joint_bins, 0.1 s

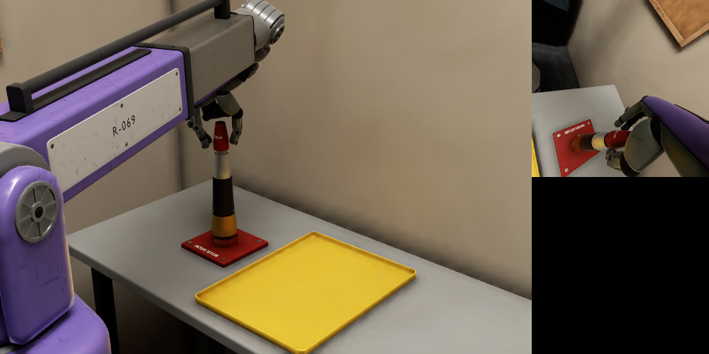R joints -28 93 192 30 -92 -102, 600 390 1022, 19 -3 -98, -62 77 -14, 37, tips 15 22 122, 23 73 123, 6 74 123, -9 32 78, -18 32 70. Torso joints 700. Base. Camera -109 -681 1483, 56 73 -39, 79 -61 -1

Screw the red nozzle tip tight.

127 128 135 126 118 111 101 128 128 128 128 128 128 128 128 128 128 128 128 128 128 128 128 128 128 128
